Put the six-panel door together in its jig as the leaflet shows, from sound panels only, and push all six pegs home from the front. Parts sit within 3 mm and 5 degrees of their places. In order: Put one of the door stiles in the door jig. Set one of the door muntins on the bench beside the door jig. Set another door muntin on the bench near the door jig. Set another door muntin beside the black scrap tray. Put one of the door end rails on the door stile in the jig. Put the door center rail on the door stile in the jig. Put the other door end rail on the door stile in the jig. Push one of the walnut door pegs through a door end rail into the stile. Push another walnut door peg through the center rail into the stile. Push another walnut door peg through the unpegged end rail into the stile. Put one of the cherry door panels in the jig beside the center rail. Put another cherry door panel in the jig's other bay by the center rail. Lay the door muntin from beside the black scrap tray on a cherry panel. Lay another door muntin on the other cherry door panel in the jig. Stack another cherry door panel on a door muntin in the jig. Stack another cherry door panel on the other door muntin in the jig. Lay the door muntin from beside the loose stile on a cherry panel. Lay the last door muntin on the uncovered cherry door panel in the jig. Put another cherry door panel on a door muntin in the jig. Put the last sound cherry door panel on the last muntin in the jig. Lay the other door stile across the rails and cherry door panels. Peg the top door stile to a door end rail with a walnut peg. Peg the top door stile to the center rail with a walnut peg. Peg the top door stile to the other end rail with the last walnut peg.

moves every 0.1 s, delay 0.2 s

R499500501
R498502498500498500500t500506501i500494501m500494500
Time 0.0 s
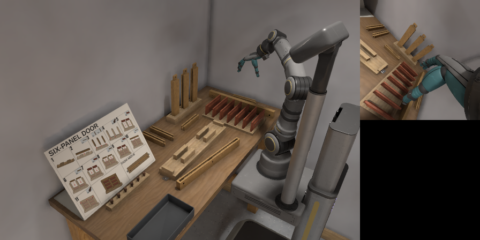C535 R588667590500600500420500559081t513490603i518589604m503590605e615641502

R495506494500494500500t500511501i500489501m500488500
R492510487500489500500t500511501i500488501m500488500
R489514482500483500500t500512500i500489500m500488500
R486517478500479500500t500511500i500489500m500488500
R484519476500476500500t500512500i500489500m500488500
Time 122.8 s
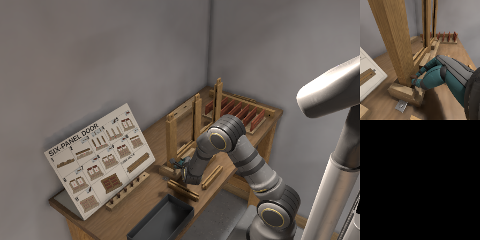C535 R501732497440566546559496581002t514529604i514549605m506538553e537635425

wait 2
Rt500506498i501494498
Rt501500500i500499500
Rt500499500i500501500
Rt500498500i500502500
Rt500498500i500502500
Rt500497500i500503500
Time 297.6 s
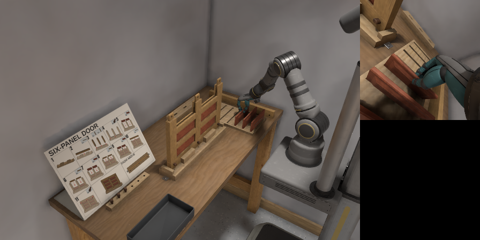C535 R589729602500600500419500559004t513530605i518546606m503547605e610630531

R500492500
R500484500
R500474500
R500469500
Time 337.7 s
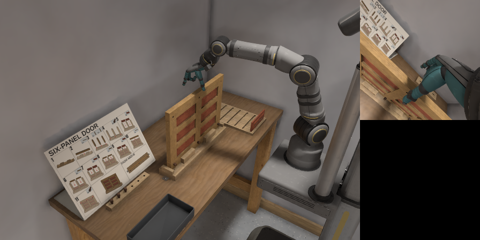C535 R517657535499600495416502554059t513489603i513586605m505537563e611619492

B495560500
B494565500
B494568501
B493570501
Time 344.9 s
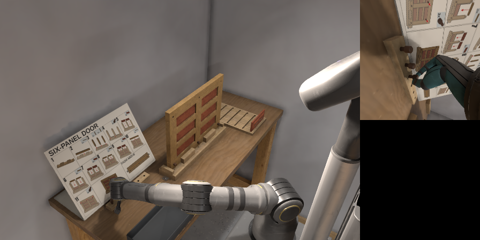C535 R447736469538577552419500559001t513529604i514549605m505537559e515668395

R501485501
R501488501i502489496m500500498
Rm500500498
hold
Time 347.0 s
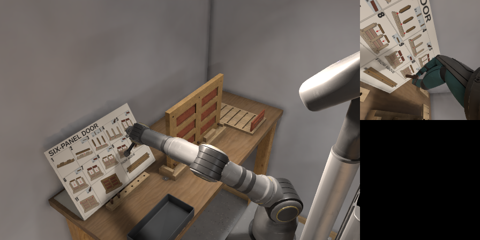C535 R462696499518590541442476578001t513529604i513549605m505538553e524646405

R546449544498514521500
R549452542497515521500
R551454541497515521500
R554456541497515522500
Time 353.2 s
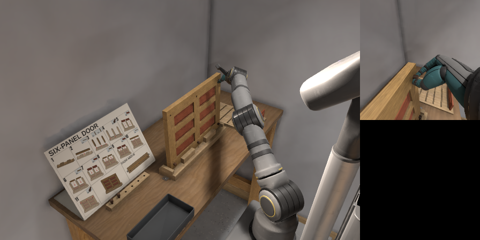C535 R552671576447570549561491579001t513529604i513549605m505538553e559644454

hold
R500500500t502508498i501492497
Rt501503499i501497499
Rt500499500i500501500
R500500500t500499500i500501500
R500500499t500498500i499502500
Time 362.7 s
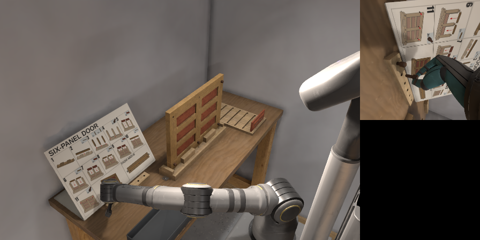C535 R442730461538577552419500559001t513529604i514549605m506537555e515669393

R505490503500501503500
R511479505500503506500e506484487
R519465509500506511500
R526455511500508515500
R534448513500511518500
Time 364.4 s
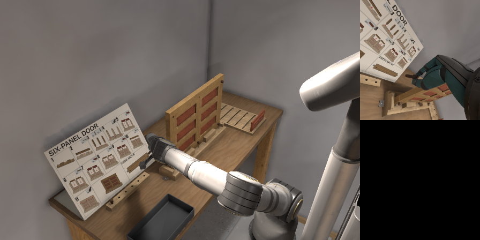C535 R480688475499589545463458583001t513529604i514549605m506537553e539640372

R550483530501513522500t503512497
R549485533500513522500
R549487535500513522500
R548488539500513522500
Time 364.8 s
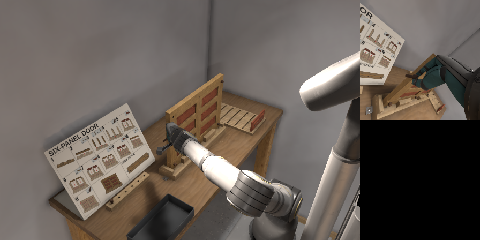C535 R495682482484587547486451586001t513529604i514549605m506537553e544637370

R547489541500514522500
R545490544500514521500t500512496
R543491547501513521500
R542492551501513522500
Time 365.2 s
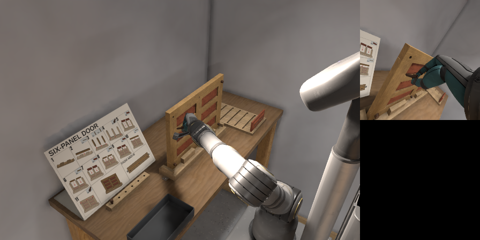C535 R510677493470581550510450586001t515529605i514549605m506537553e545633375

R540492555501513522500
R538492558501513522500
R534491559501512521500
R528491555501511518500
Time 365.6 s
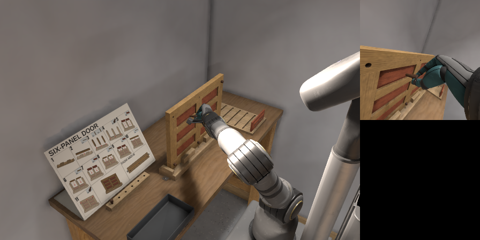C535 R523675509460573555533455583001t514529605i514549605m506537553e546627388

R521491548500509515500
R512493536500506511500
R503496525
R499498515
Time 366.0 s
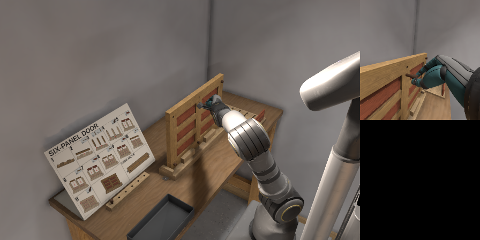C535 R532672526453563561551463578001t514529605i514549605m506537553e547624404

hold
hold
hold
hold
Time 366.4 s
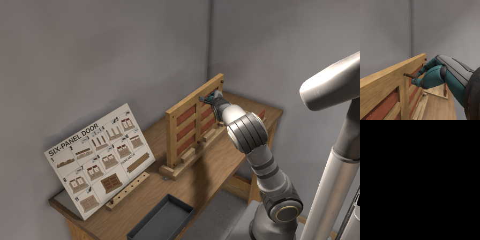C535 R533671532451561563555466576001t514529605i514549605m506537553e548624410

hold
hold
hold
R499500500
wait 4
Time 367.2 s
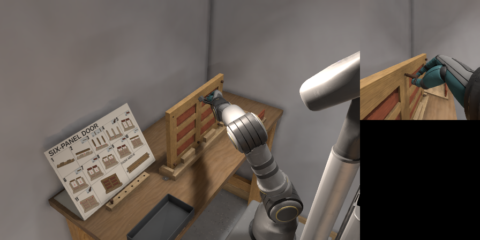C535 R533671532451561563555466576001t514529605i514549605m506537553e548624410

R500501500500501500500
R499502501499501499500
R498502502
R496501503
R496500503
R496500503
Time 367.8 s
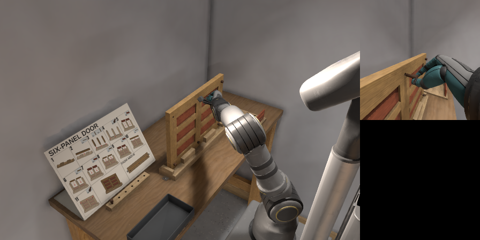C535 R532671532452561563555466576001t514529605i514549605m506537553e546625410

R497500503
hold
hold
hold
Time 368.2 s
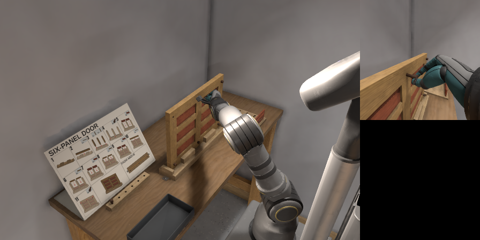C535 R531671533452562563555466576001t514529605i514549605m506537553e545625411

Rt500512496
hold
R499500501
R496499503499500499500
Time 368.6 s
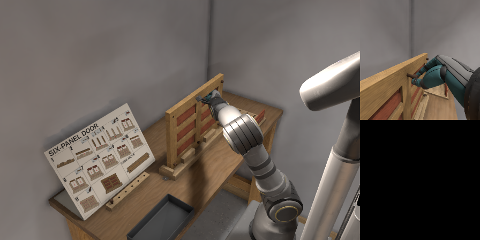C535 R531671533452562563555466576001t514529605i514549605m506537553e545626411

R493499505499500498500
R490499507498500498500
R489499508498501497500
R488499509
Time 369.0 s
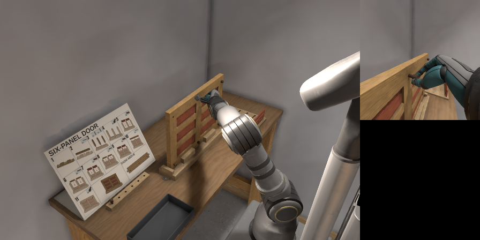C535 R530671534453562562555466576001t514529605i514549605m506537553e544626411

R488499508499500498500
R489500508498500498500
R490500507
R493500506499500498500
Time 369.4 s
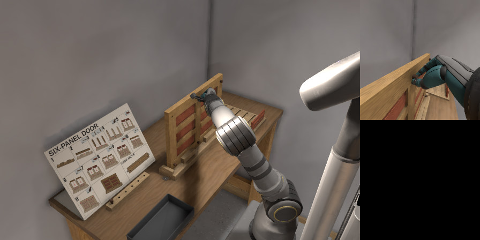C535 R527671536455565561555466576001t514529605i514549605m506537553e541628413

hold
hold
hold
hold
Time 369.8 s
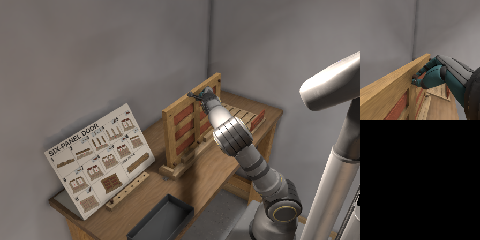C535 R525671538456566561554466577001t513529605i514549605m506537553e539630414

Rt500506498i501494498
R500500500t500499500i500499500
Ri500501500
R501500500t500498500i500502500
Rt500498500i500502500
R501500499t500497500i500503500
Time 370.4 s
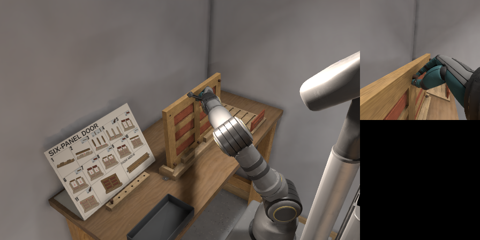C535 R525671538456566561554466577003t513528605i513550606m506537553e539630414

R503500498t500492500i499509500m500500503
R505500497
R507500496m500498504
R508500495m500499506
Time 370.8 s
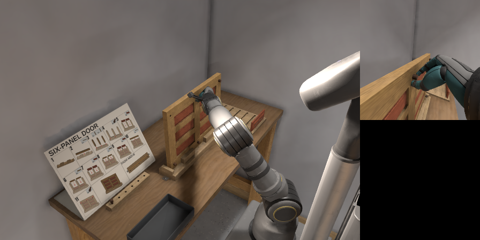C535 R525671538456566561554466577011t513523605i513556606m506537554e540630414

R513500492m500500505
R516500489m500501505
R515501485500499499500m500500502
R511502482500498497500m499500502
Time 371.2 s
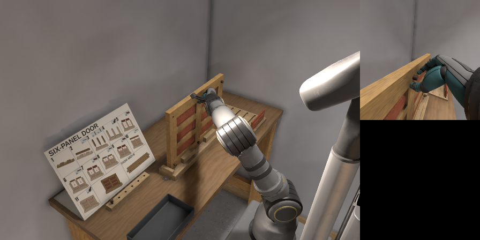C535 R528671536456566561554465577016t513519605i512560606m506536560e541628412

R501504474500495494500
R492508465501493490500
R482511455501490487500
R474514449502488483500i500499500
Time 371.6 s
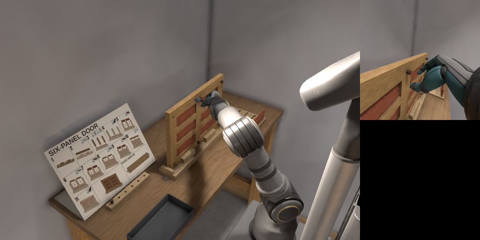C535 R531672529457568559550463578017t513519605i513560606m505536562e545625408

R468514446502486481500
R465515446502485480500
R463514448502485480500
R463515451502485480500
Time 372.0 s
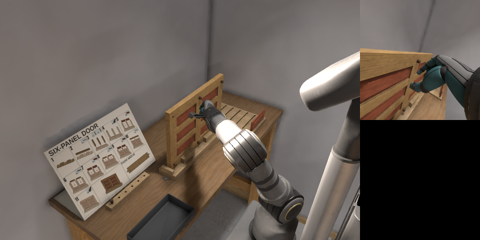C535 R523676513462574556533455583016t513519605i513560606m505536563e544627395

R462515453502485480500
R462515456502485479500
R461515458502485479500
R460515459502485479500
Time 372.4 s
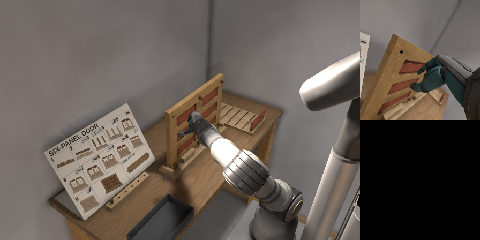C535 R511681498470580552508448585016t513519605i513560606m505536563e543632381

R458516461502484480500
R458517463502484480500
R457518465502484480500
R456518467502485480500
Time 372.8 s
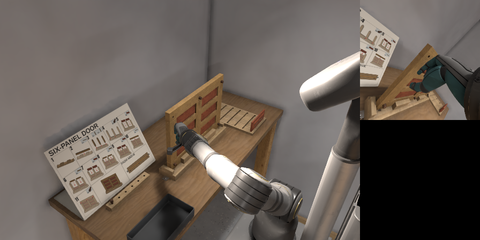C535 R499686485480585550483447583016t513519605i513560606m505536563e543637372

R455519468502485480500
R454520470502485480500
R453522473502485480500
R453524475502484480500
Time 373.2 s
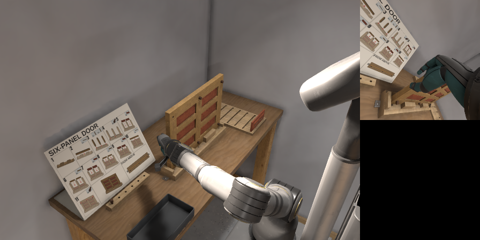C535 R485692474491586549459452577016t513519605i513560606m505536563e542641368

R452526477502484480500
R451528479502484480500
R450531481502485480500e477509520
R450534482502485480500
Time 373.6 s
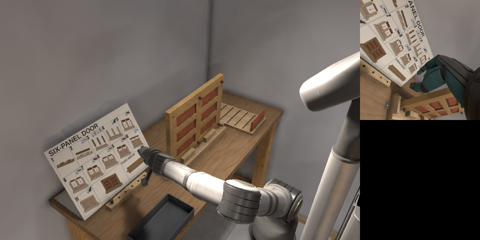C535 R471699467502586551437462567016t513519605i513560606m505536563e538643369

R450537483502485480500
R451540484502484480500
R451544484502484480500
R453546484501485481500
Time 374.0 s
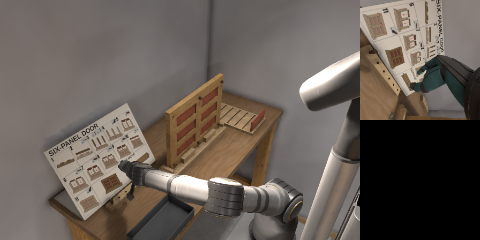C535 R455710461513583554420476555016t513519605i513560606m505536563e530647376

R459545484501487483500
R467540485500489486500
R477533489500492490500
R486524493500494494500
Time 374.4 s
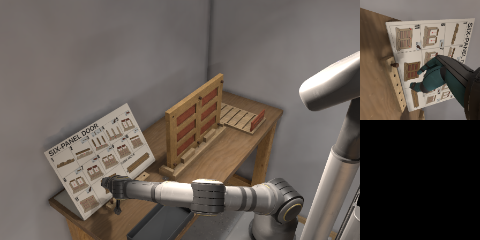C535 R443722457521579558410492543016t513519605i513560606m505536563e521656384

R493515497
hold
hold
hold
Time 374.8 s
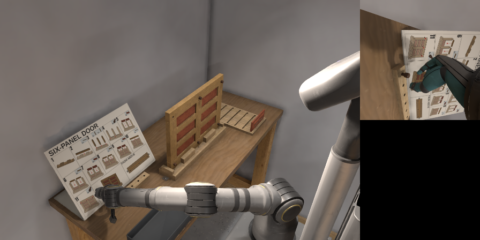C535 R436731454524577560407500536016t513519605i513560606m505536563e517663389

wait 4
R501499501
hold
hold
R501505501t500503500i500496500
R501511500t500505499i500495499m500500499
R501515500t500503500i500497500m501500500
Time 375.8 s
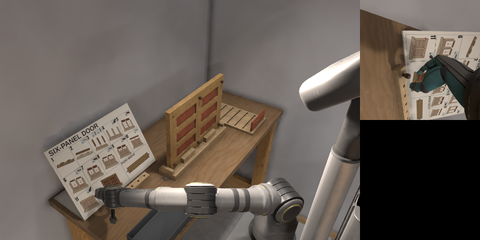C535 R436731453523577560407500536016t513519605i513560606m505536563e517664389

R500514500t500504499i500496499
R500510501t499500500i500501500
Ri500501500
Rt500499500i500501500
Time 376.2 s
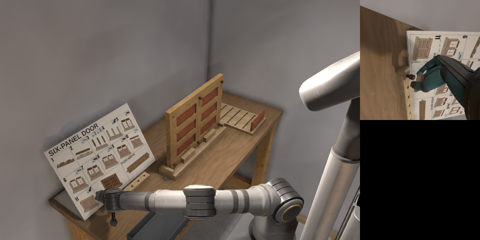C535 R436735453523577560407500536011t513523604i513556605m505536562e517666388

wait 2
Rt500502500i500498500m499500500
Rt500504500i500496500
hold
Rt500504500i500496500
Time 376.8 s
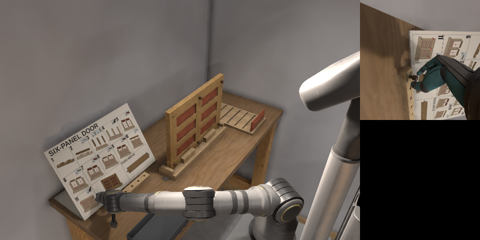C535 R436737453523577560407500536010t513523604i513556605m506536562e516667389

Rt500503500i500496500
Rt500503500i500496500
Rt500501500
Rt500503499i500496499
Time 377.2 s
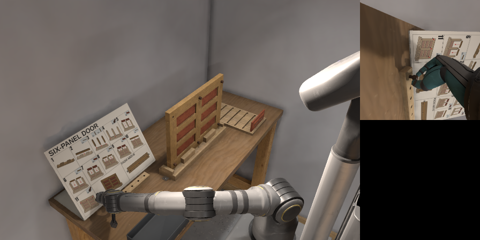C535 R436737453523577560407500536004t513527604i513551605m505536562e516667389

Rt500508497i501492497m500500498
Rt501512496i502489496m500500497
R501499501
R501496501i502489496m500500497
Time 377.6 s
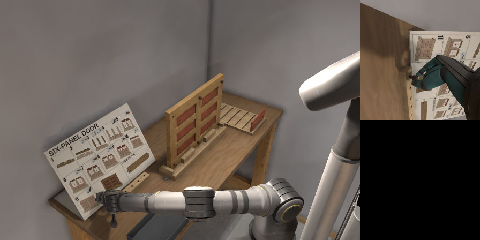C535 R436737453523577560407500536002t513528604i513549605m505536562e516667389

R501492501
R501489501m500500497
R501487501
R501486501
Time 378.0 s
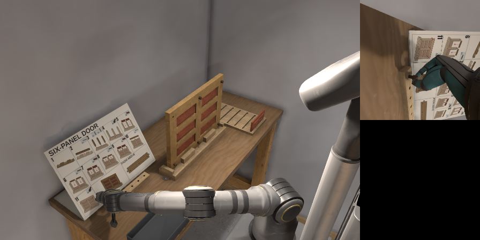C535 R436736453523577560407500536002t513529604i513549605m505536559e516666389

R501485500m500500497
R501488500
hold
R500496501m500501498
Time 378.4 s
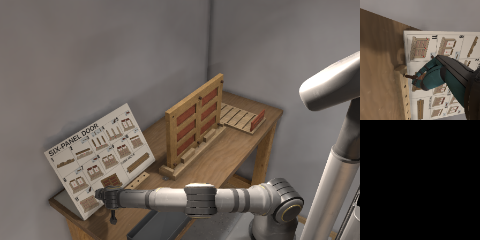C535 R436732453523577560407500536002t513529604i514549605m505536556e517664389

hold
hold
hold
R506494504500503503500
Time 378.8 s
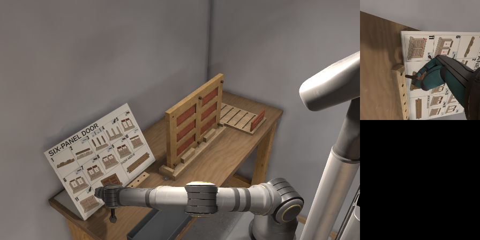C535 R436730453523577560407500536002t513529604i514549605m505537553e517663389

R512486507499505507500
R520477511499508512500
R526470514498511515500
R531466515498513518500
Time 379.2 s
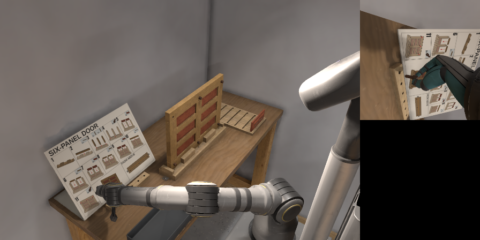C535 R437729454522577559407498538002t513529604i514549605m505538553e518661387

R533464516497514520500
R534464515497515522500
R534465515497515522500
R534467514498515522500
